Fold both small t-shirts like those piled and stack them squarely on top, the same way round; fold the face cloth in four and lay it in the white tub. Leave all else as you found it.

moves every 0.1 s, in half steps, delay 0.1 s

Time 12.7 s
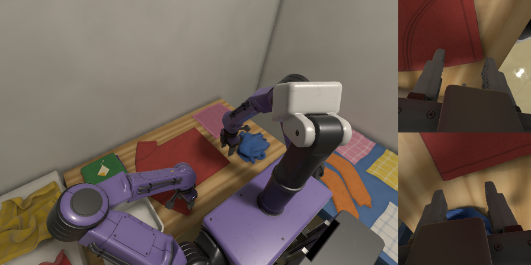C547 R537701401500600500449500586047e561578359 L487704334500600500569500428051e439599286

R491544476500482500497 L500530485500518500495
R495536482500484500500 L501524490500514500500
R498528487500488500500 L500518492500512500500
R499516491 L501512496
hold
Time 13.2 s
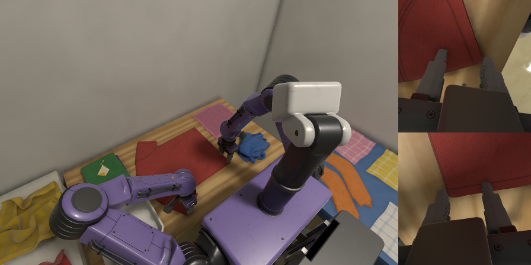C547 R536709398500600500440500580044e558581363 L487709332500600500561500421046e437603288

R501502498
hold
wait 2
R500504500 L498504499
R500510500 L498510499
R499518502 L498518499
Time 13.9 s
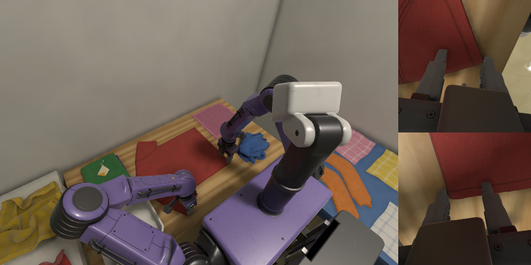C547 R536709397500600500440500580044e558581363 L487709332500600500561500421046e437603288

R499520502 L498520499
R501522503 L499520497
R501518503 L499518497
R500516500 L501516498
R499512502 L500514500
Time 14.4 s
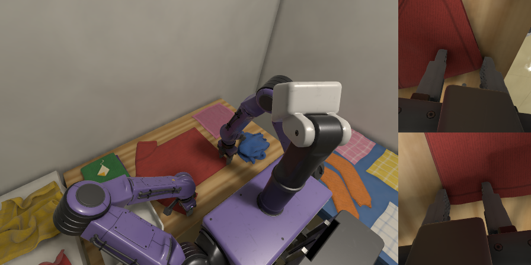C547 R536713398500600500440500580044e556583366 L486713332500600500561500421046e437605290

R500510500 L500510500
R500508500 L500508500
R500508500 L500506500
R500506500 L500506500
hold
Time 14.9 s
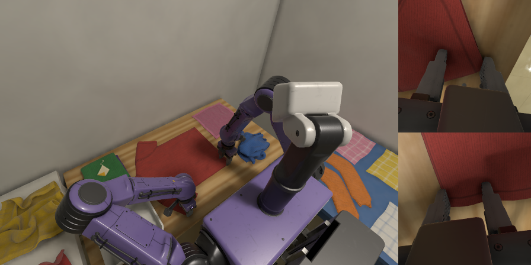C547 R536715398500600501440500580044e556584368 L487715332500600500561500420046e437605292

L500506500
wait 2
R499504502498500499492 L499506502500500500492
R497502503498500499490 L497504503500500500490
R496502505 L496504505
R496502505500500500492 L494504506498500499490
R496502507 L493504508
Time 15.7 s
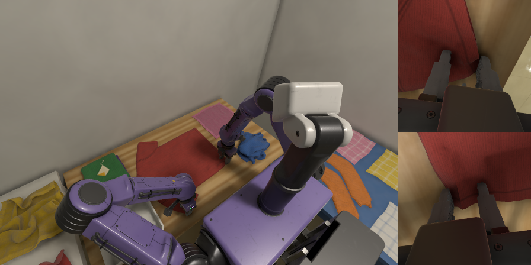C547 R536715398500600500440500580034e556584368 L486715332500600500561500420036e437605292

R496502505500500500497 L493504508500500500497
R496504507 L493504508
R494502506498500499495 L494504506500500500495
R494502506 L494504506
R494502506500500500495 L494504506500500500495
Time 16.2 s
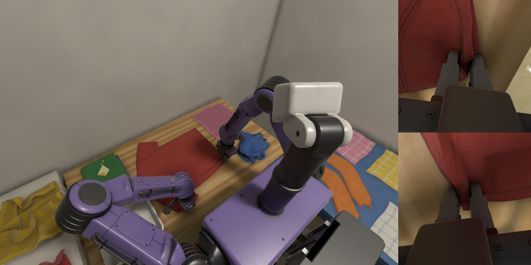C547 R535715399500600500440500580018e555585368 L485715333500600500561500420019e436606292

R496504507 L494504506
R496504507500500500496 L494504506500500500496
R496504507 L493504508
R494504506500500500497 L493504508500500500496e496508501
R494504506 L493504508e496508501
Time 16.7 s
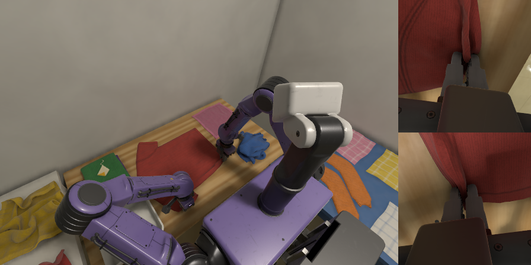C547 R534715400500600500440500580005e555585369 L484715334500600500560500420004e436606292

R494502506 L494504506e497510501
R494504506 L494504506
R496504507 L496504507
R496504505 L496504507
hold
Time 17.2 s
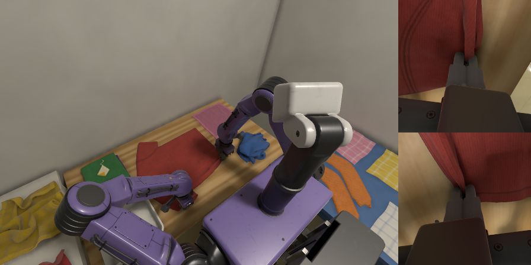C547 R533715402500600500440500580005e554586369 L484715336500600501561500420004e436607291

hold
hold
R499498502498500499500 L497496503
R499494502497500497500e495500494 L496488505498500499500
R497488503493500496500e496498492 L493478508
R497484501493500496500 L493468510496500499500
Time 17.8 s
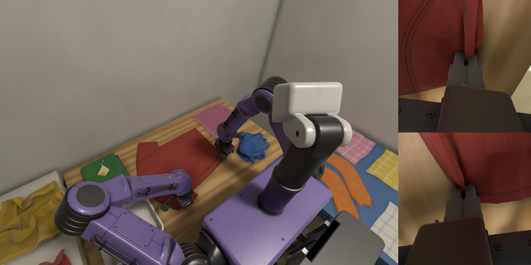C547 R533715402500600500440501580004e554586369 L483714336500600500560500420004e436607291

R497480501491500495500 L490460512
R499478502492500493500 L490456514497500497500
R499480504490500493500 L486452517497500497500
R496480505488500490500 L483450522495500496500
R494480505486500490500 L479446529495500496500e498494480
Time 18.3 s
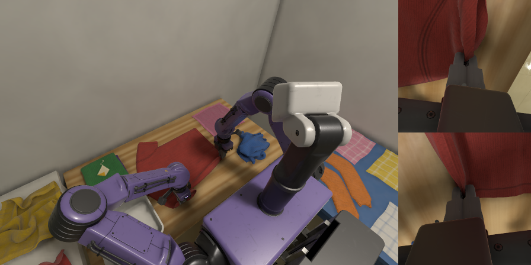C547 R532710402505600493440509579004e554585368 L481705339502600498560497420004e436603286

R494480506486500490500 L475442534495500496500e498496485
R494482506486500490500e504506520 L471444539495500496500e499498491
R495482509486500490500e509508526 L468446542493500496500
R495484511486500490500 L465454546493500496500
R493486510486500490500 L464460548493500496500
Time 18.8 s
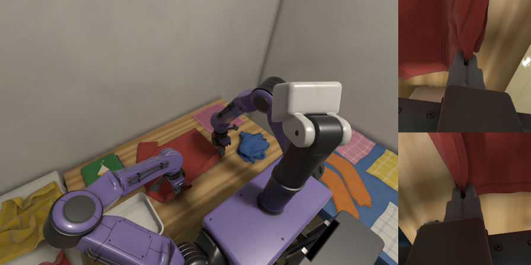C547 R531706404512598483441521578004e555587371 L475694346505600494560492421004e436603284

R490488512486500490500 L461466551495500496500
R490490512486500490500 L459472552495500496500
R490494514486500490500 L458482554495500494500
R491498514485500489500 L458494554494500494500
R490502514485500489500 L460510557494500494500
